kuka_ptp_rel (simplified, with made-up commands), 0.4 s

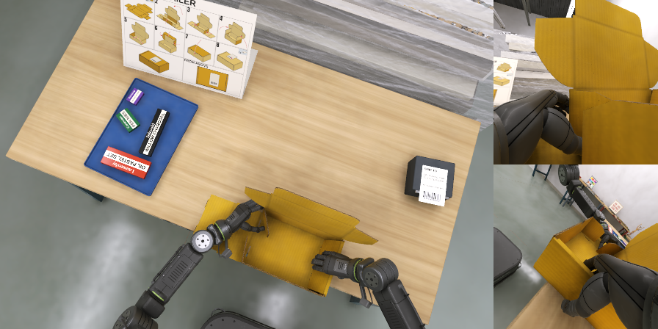R joints 46 40 -59 96 87 -68 -53, 463 -101 830, 0 0 -100, -6 100 0, 54, tips 13 17 104, 17 83 105, 4 84 106, -10 81 102, -23 68 91. L joints 5 28 -19 91 109 -21 -39, 539 132 823, 33 -78 -53, -86 -2 -51, 58, tips 20 -9 104, 18 -79 105, 3 -81 105, -11 -81 102, -23 -82 89. Torso joints 712. Base. Camera 311 114 2165, 26 9 -96, 36 -93 1

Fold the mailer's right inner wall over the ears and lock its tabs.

R: PTP_REL {A1 -0.18, A2 0.08, A3 -0.02, A4 -0.29, A5 0.42, A6 0.05, A7 -1.37}
R: GRIP(51.9)
R: SET_thumb({thumb_x 0.4, thumb_y 2.0, thumb_z 0.0})
L: GRIP(69.0)
